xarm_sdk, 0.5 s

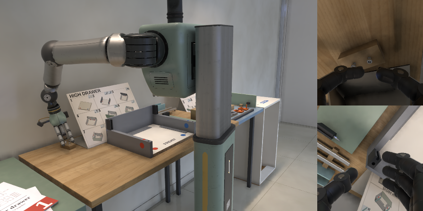R 359 -361 210, 1 0 -100, -51 86 0, 36, tips 0 -28 145, 23 26 147, 0 26 146, -23 26 146. L 630 129 48, -9 -17 -98, 86 -52 1, 15, tips 0 17 129, 23 -103 129, 0 -15 131, -23 -102 129. Base. Camera -440 994 521, 49 -84 -24, -87 -50 -4
right.set_servo_cartesian([359.1, -361.3, 209.9, -179.9, 0.3, -149.3])
right.set_gripper_position(241)
right.move_thumb(0.0, -27.6, 144.7)
right.move_index(23.0, 26.1, 146.5)
right.move_middle(0.0, 26.0, 146.4)
right.move_ring(-23.0, 25.8, 146.4)
left.set_servo_cartesian([630.2, 129.2, 47.8, 179.6, 11.2, 58.8])
left.set_gripper_position(102)
left.move_thumb(0.0, 17.4, 129.3)
left.move_index(23.0, -102.6, 129.1)
left.move_middle(0.0, -15.5, 130.7)
left.move_ring(-23.0, -102.3, 128.9)
base.move(0.0, 0.0, 0.0)

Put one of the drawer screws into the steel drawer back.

right.set_servo_cartesian([358.9, -361.3, 209.8, -179.9, 0.2, -149.3])
right.set_gripper_position(245)
right.move_thumb(0.0, -27.9, 144.5)
right.move_index(23.0, 26.2, 146.4)
right.move_middle(0.0, 26.0, 146.3)
right.move_ring(-23.0, 25.9, 146.4)
left.set_servo_cartesian([628.8, 126.0, 36.0, 179.6, 11.1, 58.8])
left.set_gripper_position(100)
left.move_thumb(0.0, 18.1, 128.8)
left.move_index(23.0, -102.5, 129.2)
left.move_middle(0.0, -15.7, 130.8)
left.move_ring(-23.0, -102.8, 129.5)
